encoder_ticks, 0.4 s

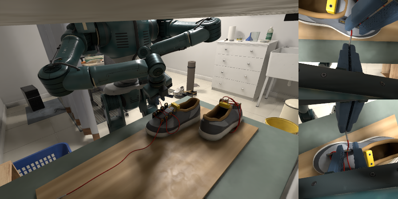R joints 67 28 -81 105 -83 80 71, 337 -6 141, -36 34 -87, 4 94 35, 20. L joints 89 8 -110 131 -122 87 -55, 287 3 133, 36 -1 -93, -3 -100 0, 2. Torso joints 493. Base. Camera 832 -354 447, -77 46 -45, 53 85 -6
2812,2371,1131,3238,1101,2957,2854,20,3065,2141,796,3537,662,3040,1427,2,493,0,0,2048

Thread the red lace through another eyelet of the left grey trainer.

2801,2368,1123,3254,1090,2946,2871,12,3065,2141,796,3536,662,3041,1427,0,493,0,0,2048
